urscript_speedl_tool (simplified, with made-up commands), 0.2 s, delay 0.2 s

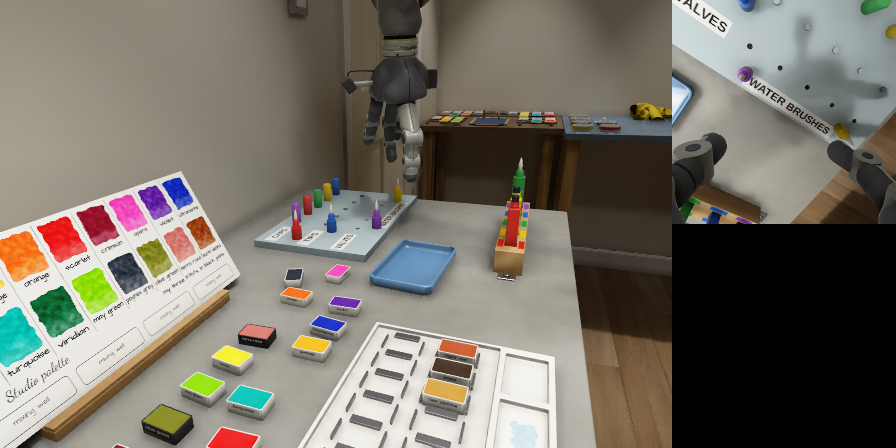R 110 174 825, 2 100 8, -16 -8 98, 92, tips 0 -65 176, 30 120 161, 0 51 178, -30 124 157. Base. Camera 302, -1 34 94, 100 4 0

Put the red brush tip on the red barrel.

speedl(in_tool([0.241, 0.009, 0.029, 0.01, 0.09, -1.28]), a=5)
rq_move(153)
set_thumb([0.000, 0.028, 0.000])
set_index([0.000, 0.000, 0.000])
set_middle([0.000, -0.036, 0.000])
set_ring([0.000, 0.000, 0.000])
set_base([0.000, 0.000, 0.00])
